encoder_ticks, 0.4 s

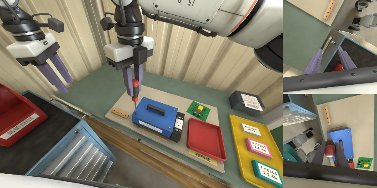R joints 109 -1 -83 77 -72 100 -151, 405 74 258, 0 0 -100, 79 -61 0, 29. L joints 108 67 -81 106 -76 112 -28, 400 350 257, 1 0 -100, -94 -34 0, 54. Torso joints 376. Base. Head 8 45. Camera 150 11 498, 70 10 -71, 14 -99 0
3294,2033,1104,2922,1228,3190,327,29,3275,2814,1128,3249,1187,3323,1726,54,376,0,0,2048,2138,2561

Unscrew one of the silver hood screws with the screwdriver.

3327,2033,1075,2915,1264,3173,568,0,3274,2815,1128,3250,1187,3322,1726,54,377,0,0,2048,2138,2561
